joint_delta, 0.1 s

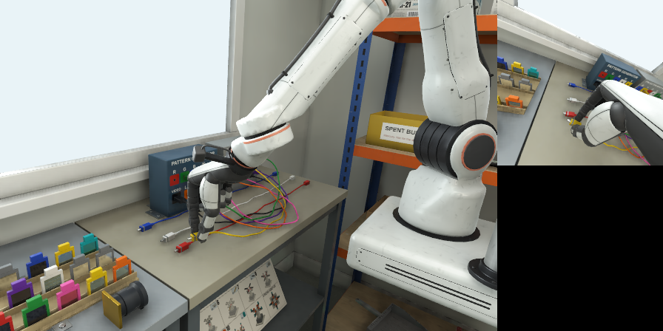R joints -50 15 129 -79 40 121, 470 321 68, 6 14 -99, 94 -34 1, 0, tips 21 50 177, 23 80 178, 9 64 89, -14 60 79, -31 59 72. Torso joints 486. Base. Camera 6 783 427, 56 -77 -30, -79 -61 6

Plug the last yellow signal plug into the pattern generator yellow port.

R512481491550563471499t503520494i503482493m500500500r500501500l501500500 B500500500
